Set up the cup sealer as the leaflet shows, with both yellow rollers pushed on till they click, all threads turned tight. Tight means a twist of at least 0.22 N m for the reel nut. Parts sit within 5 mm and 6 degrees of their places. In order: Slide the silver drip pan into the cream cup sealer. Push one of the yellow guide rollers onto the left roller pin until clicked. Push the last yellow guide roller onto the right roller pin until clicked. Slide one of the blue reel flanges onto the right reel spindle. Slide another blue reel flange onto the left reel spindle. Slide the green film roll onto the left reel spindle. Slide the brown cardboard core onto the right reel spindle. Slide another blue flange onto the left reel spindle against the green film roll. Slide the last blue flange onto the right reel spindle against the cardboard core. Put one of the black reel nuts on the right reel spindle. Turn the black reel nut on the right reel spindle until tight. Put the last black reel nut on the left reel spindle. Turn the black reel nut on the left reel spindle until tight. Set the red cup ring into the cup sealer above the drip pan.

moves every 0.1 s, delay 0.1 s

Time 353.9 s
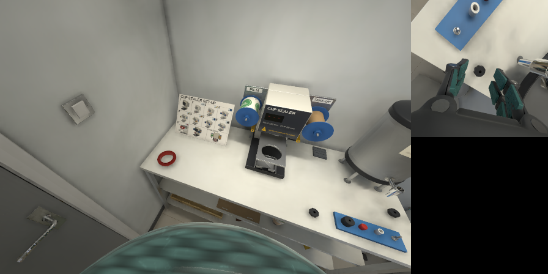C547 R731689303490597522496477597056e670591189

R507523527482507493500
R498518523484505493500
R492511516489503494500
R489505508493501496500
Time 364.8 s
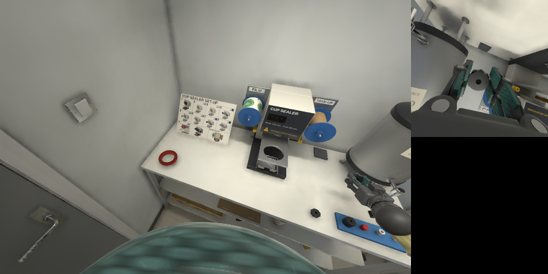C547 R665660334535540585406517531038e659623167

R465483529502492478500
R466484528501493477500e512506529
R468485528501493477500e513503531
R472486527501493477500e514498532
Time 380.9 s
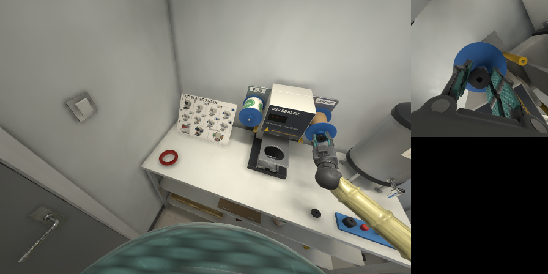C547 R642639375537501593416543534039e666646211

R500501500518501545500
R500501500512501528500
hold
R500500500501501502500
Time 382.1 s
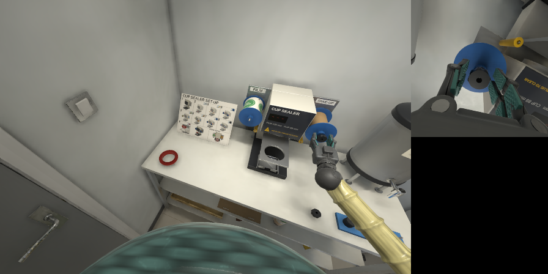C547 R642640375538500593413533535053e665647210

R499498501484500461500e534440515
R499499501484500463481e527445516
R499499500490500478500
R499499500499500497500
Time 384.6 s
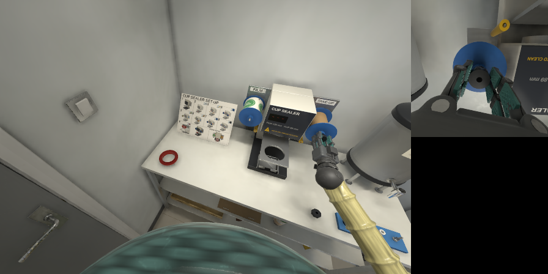C547 R642640375538501593410476537052e651666208

R500499500485500463500e542447504
R500499500482500456500e547436508
R499499500481500456500e544432513
R499499501481500455500e539430518
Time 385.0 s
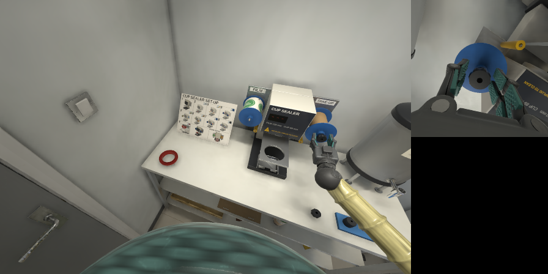C547 R642640375538500592416542534054e669640212

R499499501481499455481e532433520
R499499500487500470500
R499499500496500490500
R499500500505500514500
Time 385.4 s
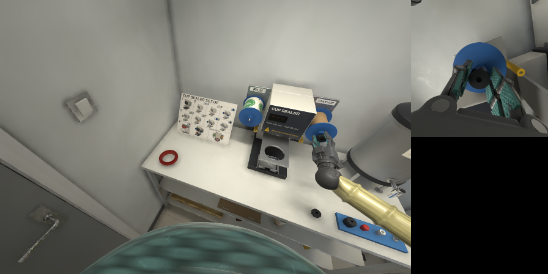C547 R642639375538500593443579523039e678622217

R499500500513500532500e482542486
R499500500517500541495e472559481
R500500499517500543500e465564483
R500500499517501543500
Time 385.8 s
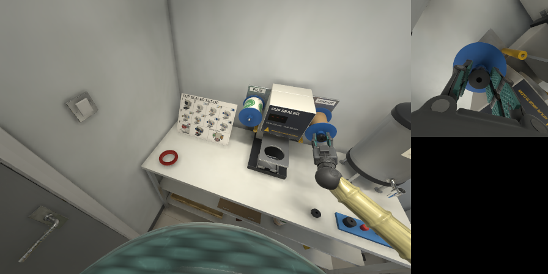C547 R642639375537501593410523536039e667643211

R500500499518501542500e456563490
R500500499518501542500e460552494
R500500499517501541500e476528498
R501500499512501528500e492509499
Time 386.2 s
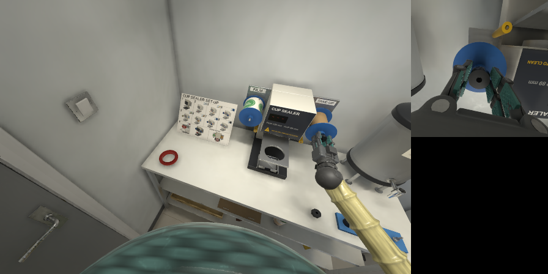C547 R642640375537501593415459534039e653663208

R501500499505500512500
hold
hold
R500500500
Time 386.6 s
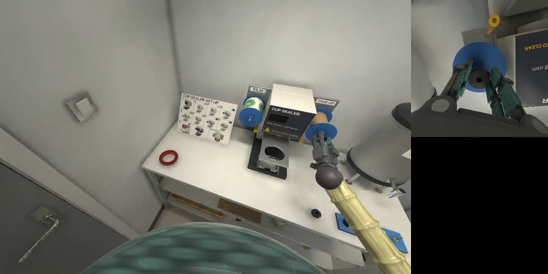C547 R642640375537501593418454533039e654663208

hold
hold
hold
R500500500
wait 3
R500500499500500499515
R501500499498501495500
R501500499493501482500e519477501
R499500500487500468500e533456505
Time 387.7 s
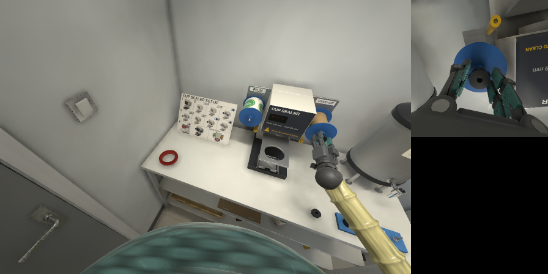C547 R642640375538501593415461535054e657658209

R498500501484500462500e539444509
R499499501484500461500e537441512
R499499500484499460500e533440515
R499499500485500463481
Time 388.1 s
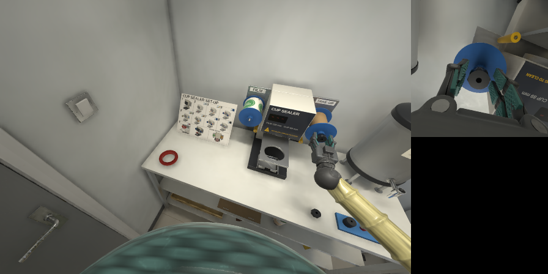C547 R642640375538500593410522537054e673634214

R500499500491500479500
R500499501498500498500e502495501
R499500500507500521500e487530491
R499501500515500539500
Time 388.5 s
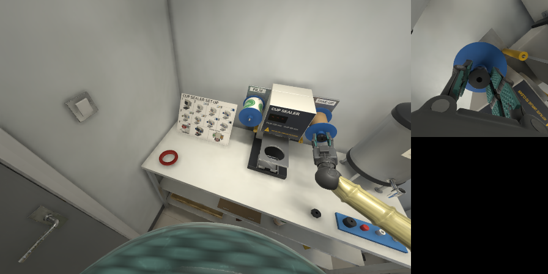C547 R642640375538500593417543534039e674631215

R499501500519500546494e463567483
R499501500519500547500e455572485
R500501500519500546500
R500501500519501545500e448564495
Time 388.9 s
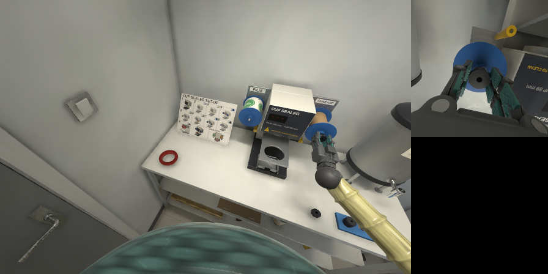C547 R642639376537501593411473536039e657658209

R500501500513501531500
R500501500505501513500
hold
hold
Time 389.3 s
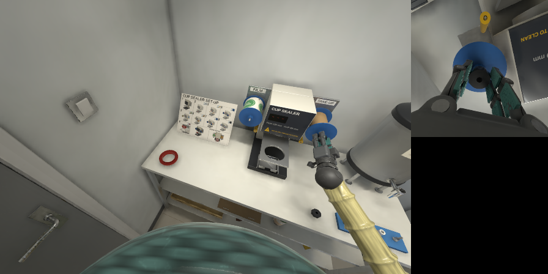C547 R642639375537500593427438530039e648669209

R500501500500500500514
R500501500498500496500e510489500
R500500500492501480500
R499498500485501464500e544446505
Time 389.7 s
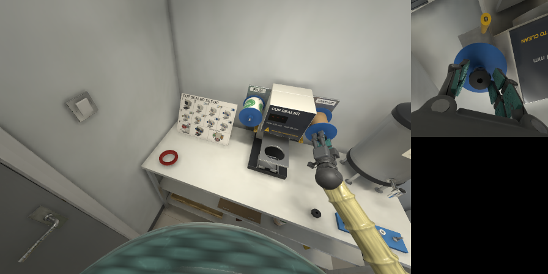C547 R642640375538500593419451533053e654662209

R499499500482500457500e547435508
R499500500481500455500e544432512
R499499500481500454500e540430517
R499499501481500455481e533434520
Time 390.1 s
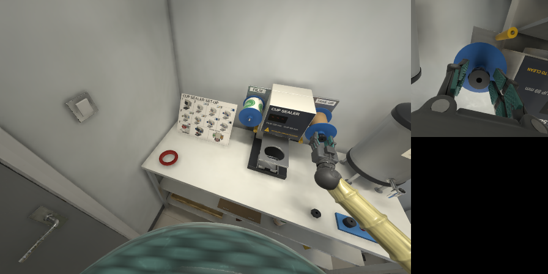C547 R642640375538500592408513538053e673634214

R500499501487500470500
R500499500495500491500
R499500500505500514500e493517494
R499500500513500532500e480546485
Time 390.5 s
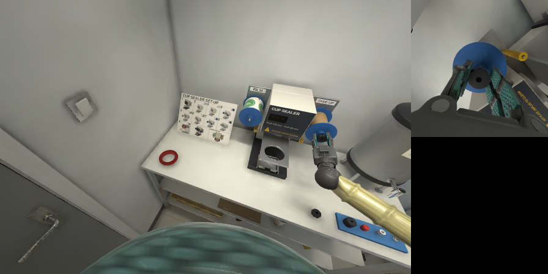C547 R642640375538501593418547533039e677625216

R500500499517500541500
R500501499518500543500e465564483
R500501499518501543500e459566486
R500501499518501544500e454565490
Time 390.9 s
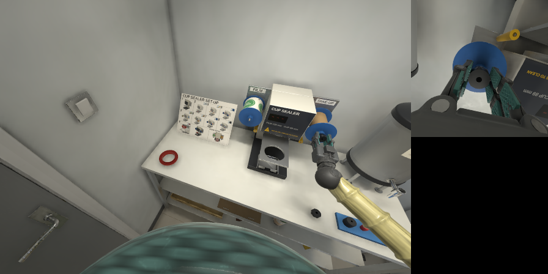C547 R642639376537500593408484537038e663651210

R500501499517500543500e460551494
R500501499517501542500e477528497
R500501499512501529500e491510499
hold
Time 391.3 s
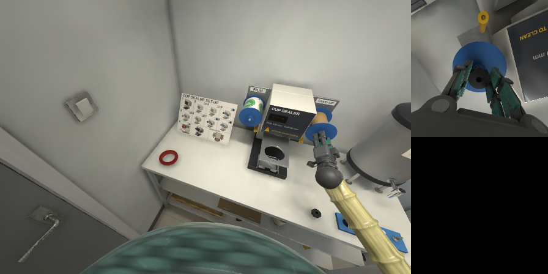C547 R642639375538501593439425525038e652664209

hold
R500500500500500500500
hold
hold
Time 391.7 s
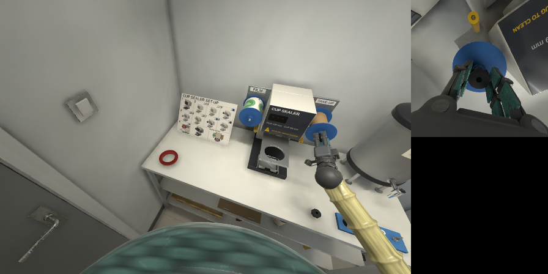C547 R642639376537501593440424525038e653664209

hold
hold
R500500500
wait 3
R500500499500500499515
R500501499499500496500
R500501499493500483500
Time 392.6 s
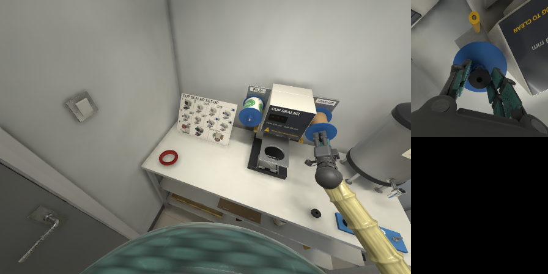C547 R642640375537500593438425525053e653664209

R499500500487500468500e534456504
R499499500484500462500
R500499500484500461500e537442512
R500499501484500461500
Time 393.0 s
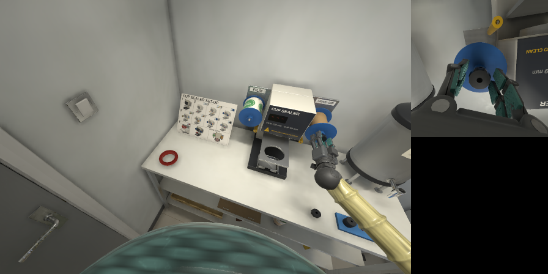C547 R642640375538500593411474536053e669641212

R499499501485500464481e527447516
R499499500491500478500
R499500500498500497500
R499500500507500520500e488527492
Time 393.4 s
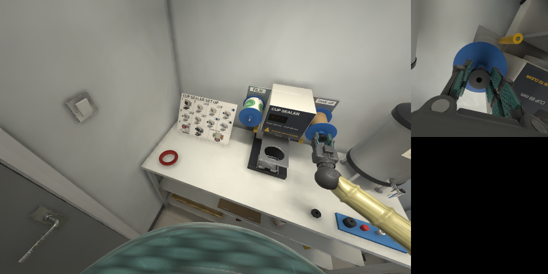C547 R642640375538500593407505538039e676628216

R499500500515500538500
R500500499519500546500e461568483
R500500499520500548500e453572485
R500501499520501548500e448570490
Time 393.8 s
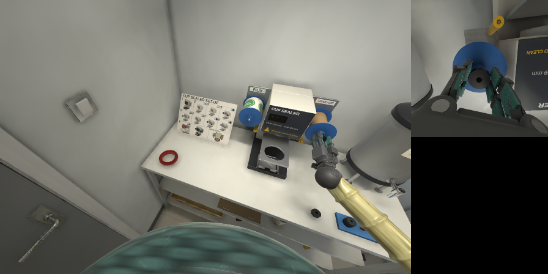C547 R642639376537501593423444531039e661653210

R500501499518501544500
R500501499512501528500e472532498
R500501499505501511500
hold
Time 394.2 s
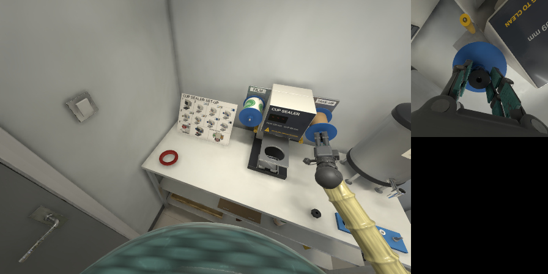C547 R642639376538501593454413520039e649668209

hold
R500500500500500500500
hold
hold
hold
R500500500
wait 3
R500500499500500499514e504496499
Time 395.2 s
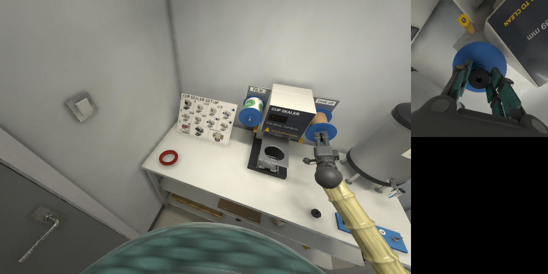C547 R642639376538501593454413520039e649668209

R501501499499500495500e511488498
R500500499492500480500
R499499500485500464500e542446505
R499499500482500456500e544437509
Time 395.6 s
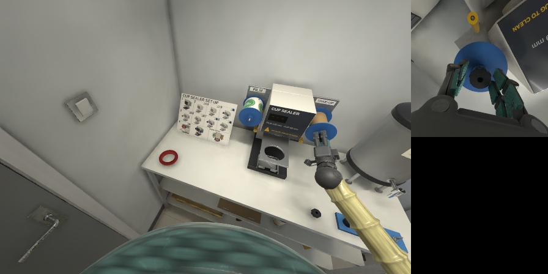C547 R642640375538500592426441531053e661654210

R499500500481500455500e542433513
R499499501481500454500e538431518
R499499501481500455481e531434521
R499499500487500470500
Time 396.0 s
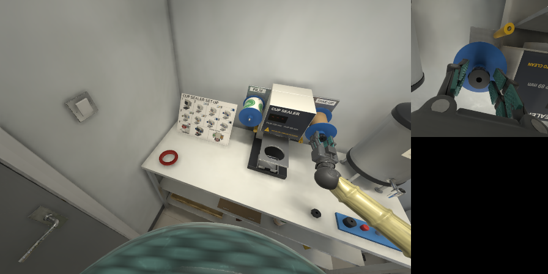C547 R642640375538500592408503538052e677625217

R499499500
R499500500506499516500e492519493
R499500500515500537500e479550483
R499500500518500546500e469565481
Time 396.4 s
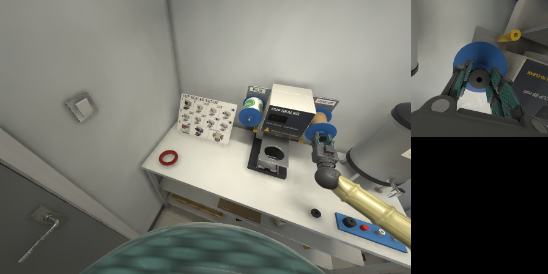C547 R642640376538500593409485537038e674631215

R499500500519500547500
R499500500520501547500e455571486
R500500500520501547500e449570490
R500500499518500543500e449562495
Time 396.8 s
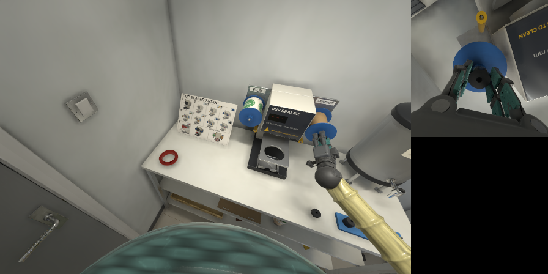C547 R642640376538501593444420523038e656660210

R500500499511500526500
R500500499505501510500
hold
R500500500500500500500
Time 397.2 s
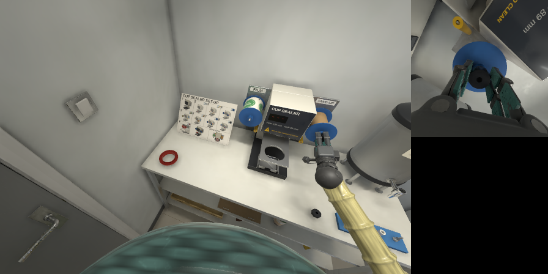C547 R642639375538500593465408515038e647670209

hold
hold
R500500499500500499515e505494499
R500500499498500495500e513485499
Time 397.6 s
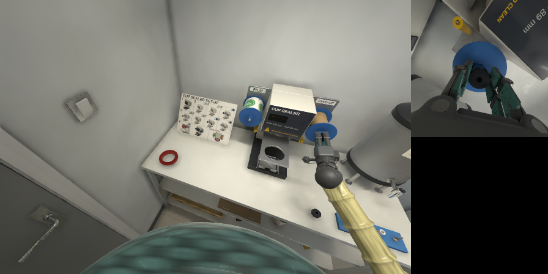C547 R642639375538500593464408515043e649668209

R499500500491500479500
R499499501485500463500e544446505
R499499501482500456500e547436508
R499500500481500455500e543433512
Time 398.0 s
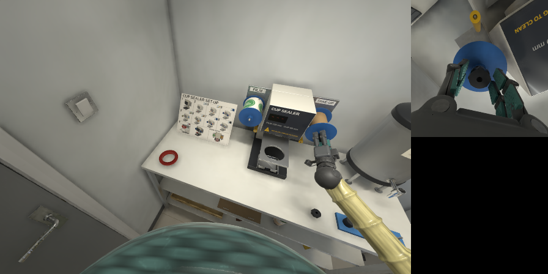C547 R642640375538500593427439530053e665648211

R499499500481500455500e538432516
R499499500482500459481
R500499500489500475500
R500500500498500496500e502494502
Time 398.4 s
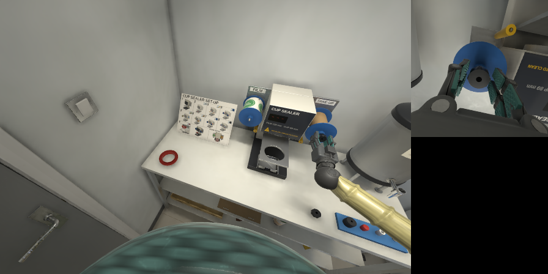C547 R642639375538500593408496538040e678623217

R499500500508500520500e488529491
R499500500515500538500e475555483
R500500500518500546494
R500500500519500547500e458570484
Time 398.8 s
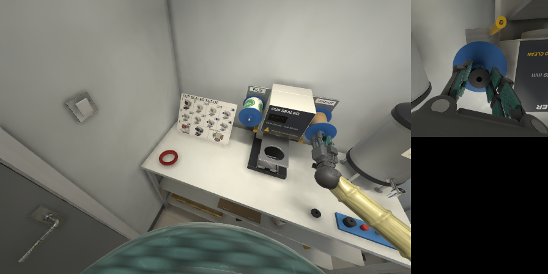C547 R642639376537501593421448532039e668642212

R500501500519501547500
R500501500518501543500e451563494
R500501500512501527500
hold
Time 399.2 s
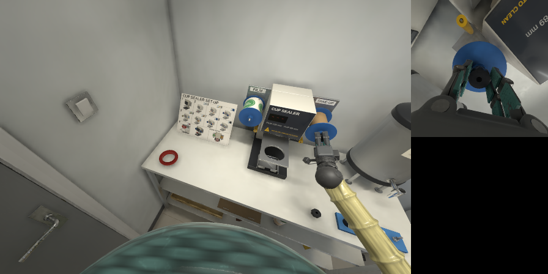C547 R642639376538501593465407515039e651666209

hold
R500500500500500500500
hold
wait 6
R500500500500500500515
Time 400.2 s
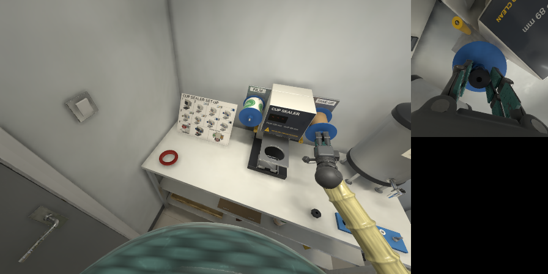C547 R642639376538501593466407515039e650667209

R500500500500500499500e505495500
R500501500498500495500e512486499
R499500500492500480500
R499498500485500463500e542445505
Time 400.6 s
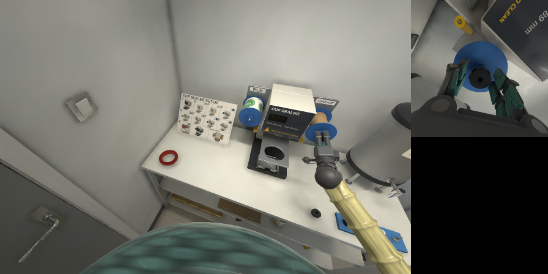C547 R642640376538500593453414520054e656660209

R499499500482500456500
R499500500481500455500e542432514
R500499500481500454500
R499498500481500455481e529436520
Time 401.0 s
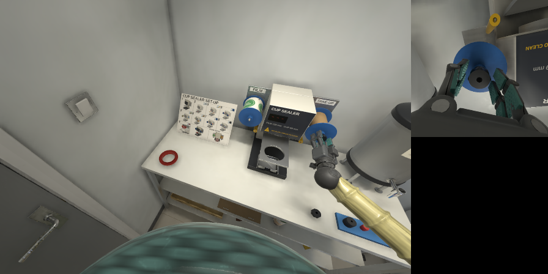C547 R642639375538500593411472536054e675630215

R499499500487500470500e515464512
R499500501496500491500e501498502
R500500500506500516500e489528491
R500500500514500537500e476554483
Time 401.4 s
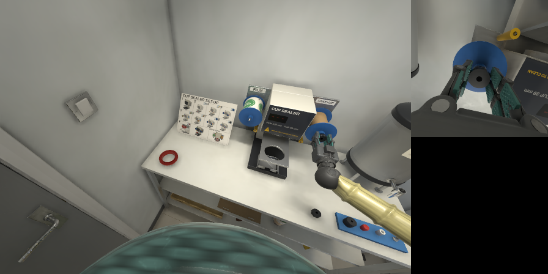C547 R642639376538500593408490537039e676626217

R500500500518500546494
R500500500520501547500e459570484
R500500500520501547500e452572488
R500500500519501547500e449569493
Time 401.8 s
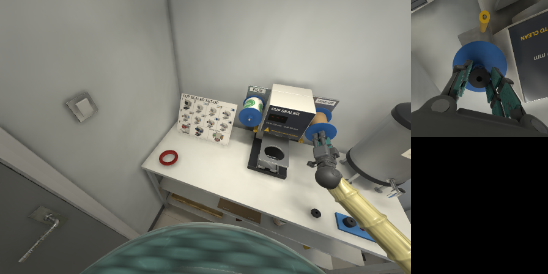C547 R642639376537501593447418522039e660655210

R500501500518501544500
R500501500512501527500
hold
hold
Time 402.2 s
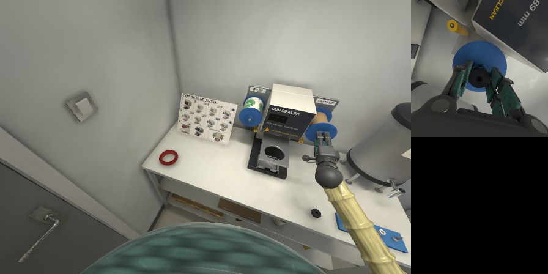C547 R642639375538500593476403510039e647671209

R500500500500500499515
R499500500498500495500e512487499
R499500500491500480500
R500499500485500463500e544447503
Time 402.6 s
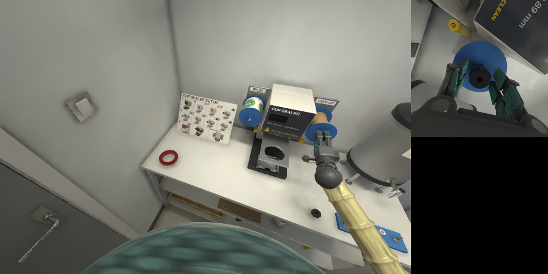C547 R642639375538501592463408516054e653663209

R500499501482499456500e547438507
R499500501481499456500
R499499500481500455500e540430516
R499499500481500454500e532435519
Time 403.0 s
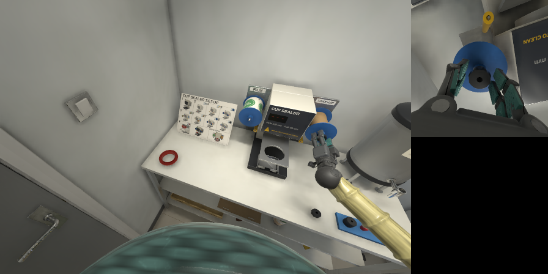C547 R642640375538500593412468536054e672635214

R499499500483500459481
R499500500491500478500e509477508
R499499500500500501500e495511496
R499500500509500525500e483540487
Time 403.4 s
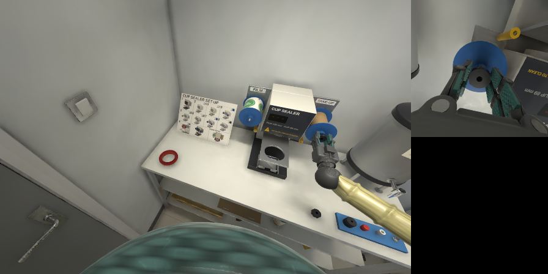C547 R642639376538500593407496538040e677624217

R499500500517500542500
R500500500519500548494e463570482
R500500500519500548500
R500500500520501547500e451570490
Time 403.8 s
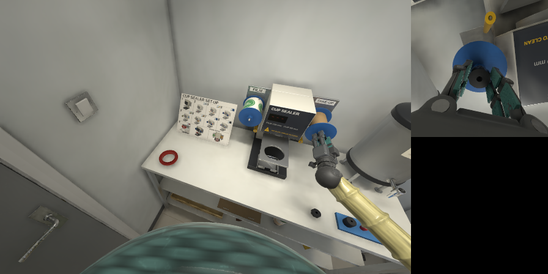C547 R642639376537501593433431528039e663650211

R500501500520501546500e445568495
R499501500516501537500
R499500500508500519500
hold
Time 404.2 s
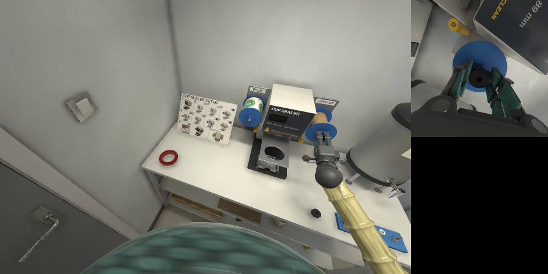C547 R642639376538501593478403510039e647670209

hold
R499500500500500499514
R499500500498500495500e508491499
R499500500492500479500
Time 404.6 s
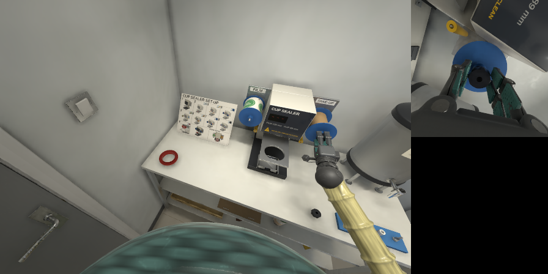C547 R642639376538501593474404511054e648669209

R500499500486500463500
R500499500482500457500e549437506
R499500500481500456500
R499500500481500455500e540432515
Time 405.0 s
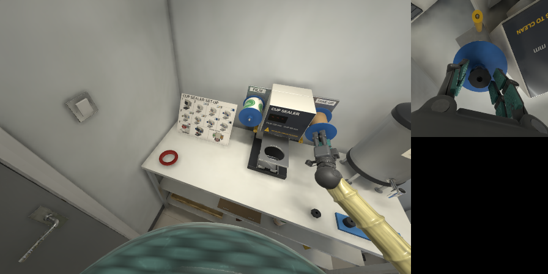C547 R642640376538500593425442531053e668643212

R499499501481500454500
R499499501483500460481e525445518
R500499500490500478500e510476507
R499499500500500500500e497509496
